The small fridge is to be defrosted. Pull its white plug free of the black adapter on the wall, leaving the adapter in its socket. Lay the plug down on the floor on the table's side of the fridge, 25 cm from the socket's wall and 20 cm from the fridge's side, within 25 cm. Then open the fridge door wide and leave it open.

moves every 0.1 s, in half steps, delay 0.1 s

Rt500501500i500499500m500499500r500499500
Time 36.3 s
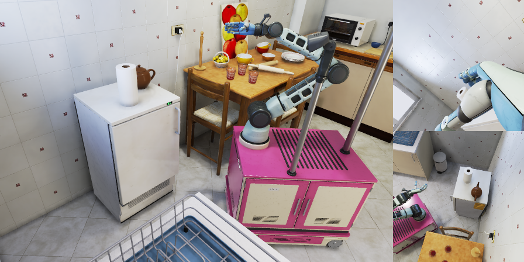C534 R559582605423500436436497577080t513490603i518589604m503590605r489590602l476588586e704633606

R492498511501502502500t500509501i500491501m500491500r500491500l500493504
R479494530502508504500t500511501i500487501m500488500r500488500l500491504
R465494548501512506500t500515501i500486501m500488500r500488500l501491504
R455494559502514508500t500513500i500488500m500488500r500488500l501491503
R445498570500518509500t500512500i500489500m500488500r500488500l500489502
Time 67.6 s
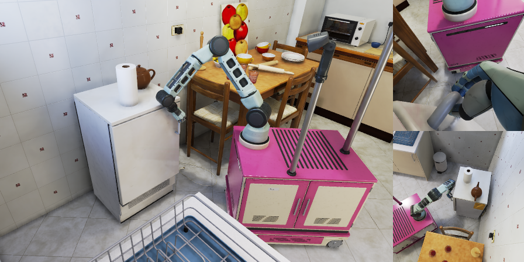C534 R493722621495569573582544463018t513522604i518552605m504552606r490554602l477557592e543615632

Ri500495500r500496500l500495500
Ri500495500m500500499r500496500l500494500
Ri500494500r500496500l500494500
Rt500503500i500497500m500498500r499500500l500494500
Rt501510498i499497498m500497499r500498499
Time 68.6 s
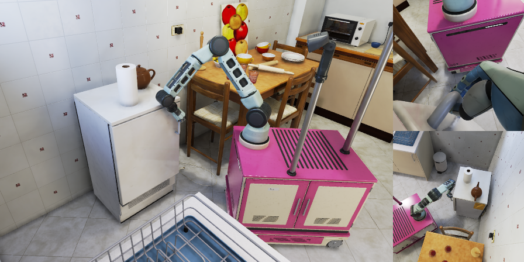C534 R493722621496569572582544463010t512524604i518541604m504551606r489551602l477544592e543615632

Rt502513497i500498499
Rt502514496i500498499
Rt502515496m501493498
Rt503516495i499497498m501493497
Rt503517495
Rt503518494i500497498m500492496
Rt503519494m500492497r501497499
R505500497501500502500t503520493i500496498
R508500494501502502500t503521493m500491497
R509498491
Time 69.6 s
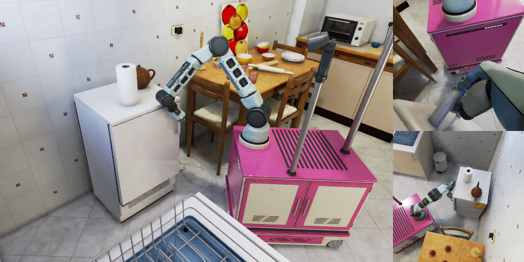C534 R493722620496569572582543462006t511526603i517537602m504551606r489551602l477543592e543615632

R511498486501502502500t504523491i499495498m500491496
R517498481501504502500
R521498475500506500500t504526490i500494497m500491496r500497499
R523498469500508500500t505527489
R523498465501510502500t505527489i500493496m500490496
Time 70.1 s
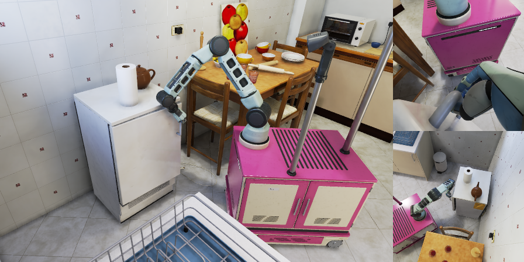C534 R496722617501570571581542458004t511526603i518536602m503551606r489551602l477543592e543614632

R526498461501512502500t505527488i498495497r501496499
R527500454501514502500
R533500443501518502500t506527487i499493496m501488494
R535498435501520502500
R535498424503522501500t506528486m501487494
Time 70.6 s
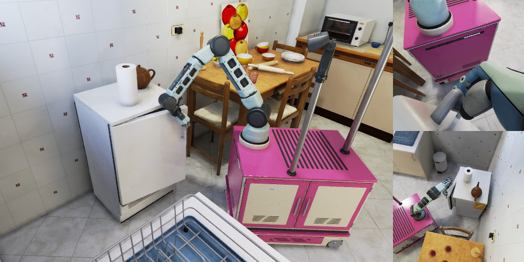C534 R504722604512571569574540447003t511529602i517536602m503553606r490553602l477543592e543613628

R536498412503524501500t506529485i499491494
R534498404501526502500
R530498400501528502500t506530484i499489493m500486494
R525498398503528501500
R520496393504528503500t506531482m500485493
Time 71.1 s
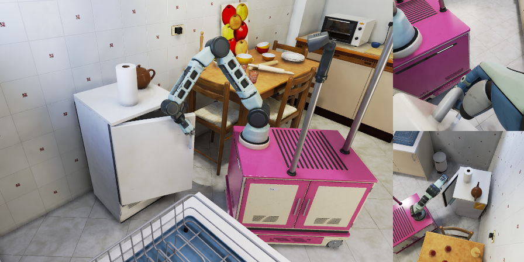C534 R513722579529571564560539430002t511530602i517536602m504553606r490555603l477543592e541613620

R514496394504528503500
R508496395503528501500
R501496394501528502500
R495496392501528502500
R491496396503528501500
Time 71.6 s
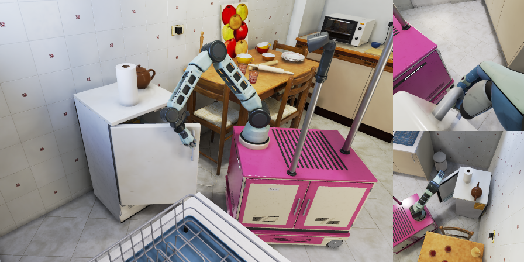C534 R516722550544571554540538417001t511531602i517537602m504554606r489556603l477543592e536617610

R485496394503530501500
R478496398501530502500
R473496396500530500500
R467496398502528499500
R462496401503528501500
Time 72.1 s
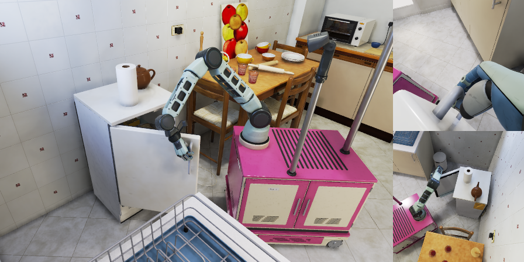C534 R512722521558572539517537409001t511532602i517537602m504554606r489555603l477543592e530623599

R457496405503528501500
R451494406502530499500
R447496410502530499500t507531482i498486493m500482493r501492497l500499500
R440496411503528501500
R437496417503528501500
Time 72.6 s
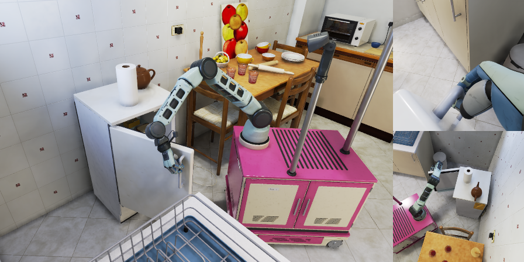C534 R500722494566571523493536407001t510532601i517537602m502554607r489556603l477542592e524632585

R431496420503530501500
R427496426503530501500i498486491r501493498
R424496432501528502500
R424496437501526502500
R425498445502524499500
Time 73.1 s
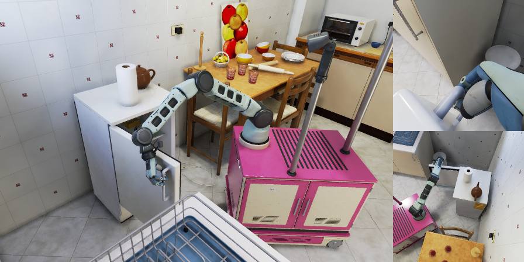C534 R482721472569572504470535411000t510532601i517536602m501554607r489556602l477542592e519644571

R432498455502522499500
R439498465503520501500
R446498470503516501500
R454498477500512500500
R464496484500510500500
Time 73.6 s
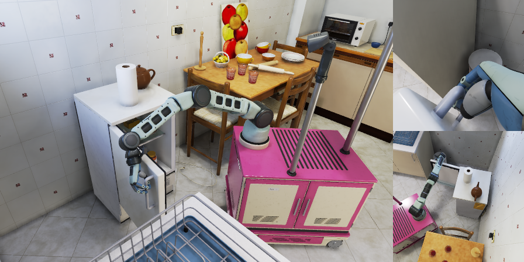C534 R466721459569572492455534417000t510532601i517536602m501554607r489555602l477542592e517658559

R471496489503508501500
R480498496503504501500
R492498502
hold
hold
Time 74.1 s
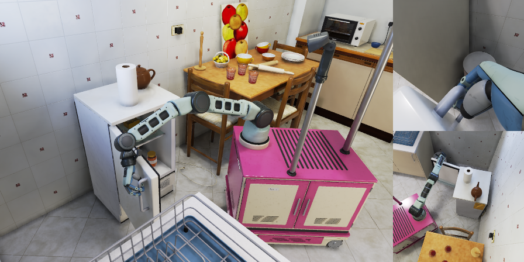C534 R461721456568573488451532419000t509532601i517535602m501554607r489555602l477542592e516665555

R501496502500500500500
hold
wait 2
R503496501500500500500
hold
Rt509531482m503481492l500499500
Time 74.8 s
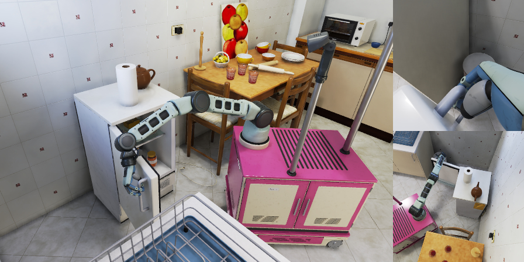C534 R461721455567573487451531418000t509533601i517535602m501553607r489555602l477542592e516664556

R501498502i498486493l500498500
Rt506523489i499491496m503486495r501496499l500499500
Rt502507498i500498499m502495499r500499500l500501500
Rt500499500i501503500m501501500r500501500l500502500
Rt500498499m500503499r500503500l500504500
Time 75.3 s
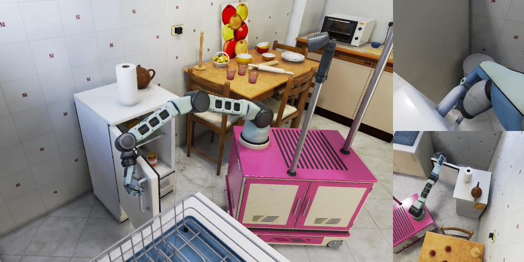C534 R461721455567573487451530418000t508532602i517536603m501553608r489555602l477541592e516664556

R501498502t501497500i500504500m500504499r501504500l500504500
Rt501496500i500504500m500504499r501505500l500505500
Rt502485502i501519502m500511498r500512500l500520500
Rt503485503i500523503r500510500l500521500
Rt503489502i500520502m501506499r500505500
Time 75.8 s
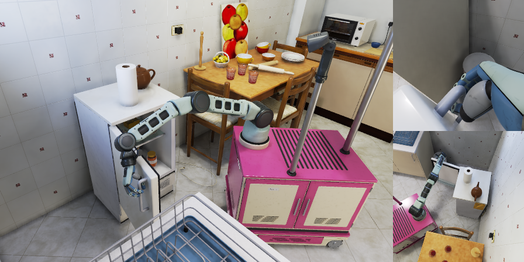C534 R461721456567573488451531419020t510522603i518548604m501562606r489565602l476554593e516664555

Rt502495501i499511501r501498500l501508499
Rm501499500
Ri500502500m502499500
hold
Ri500501500m501500500
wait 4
R502494504
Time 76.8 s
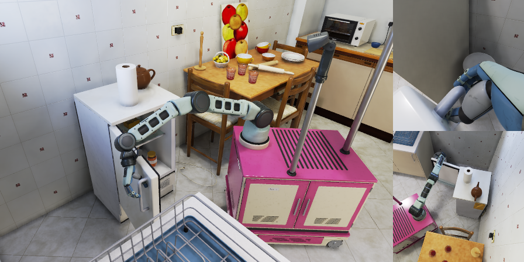C534 R461721455567573488451531419037t512514604i518564606m503565605r490565602l477567592e516665555

R496488511502500499500
R490478516504500498500
R487470519
R487462519502500499500
R484454523
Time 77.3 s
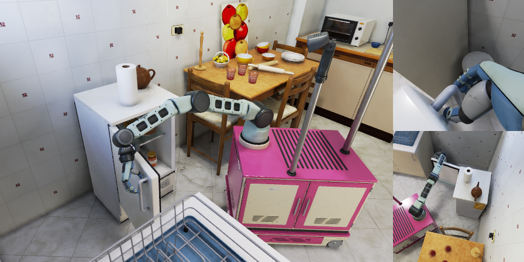C534 R459717459568573489451533419037t512514604i518564606m503565605r490565602l477567592e516664556

R482448524
R482440526
R483430526
R485424525498500501500
R489420523495500504500
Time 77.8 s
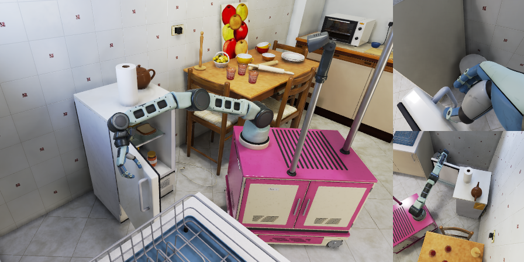C534 R454701465568573489451534419037t512514604i518564606m503565605r490565602l477567592e516662557

R500420524491500509500
R511426524486500513500
R516438524484500517500
R518448520484500517500
R519458517484500514500
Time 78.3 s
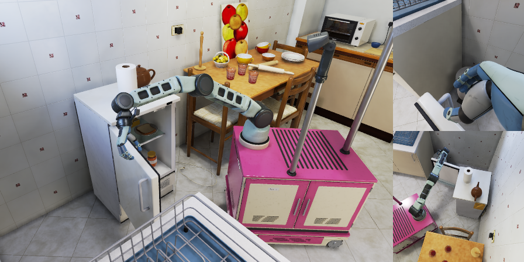C534 R455682471559578481448519417037t512514604i518564606m503565605r490565602l477567592e519647567

R518464516486500513500
R514470511489500510500
R511476508493500508500
hold
hold
